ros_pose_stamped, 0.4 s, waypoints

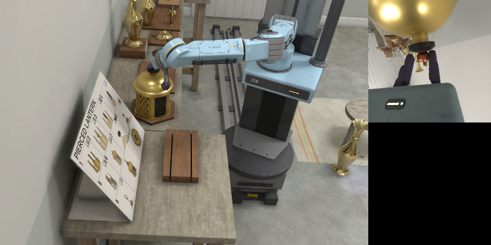R 580 -362 221, -36 -68 -64, 88 -47 1, 33. Base. Camera 1686 245 986, -71 -30 -63, -43 90 6
pose: {position: {x: 0.5800, y: -0.3618, z: 0.2213}, orientation: {x: 0.777, y: 0.463, z: -0.363, w: 0.223}}
gripper: {position: 0.0327}
base: {forward: 0.0000, left: 0.0000, turn_left: 0.000}

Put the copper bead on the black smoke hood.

pose: {position: {x: 0.5818, y: -0.3630, z: 0.2331}, orientation: {x: 0.778, y: 0.464, z: -0.361, w: 0.222}}
base: {forward: -0.0001, left: -0.0001, turn_left: 0.000}
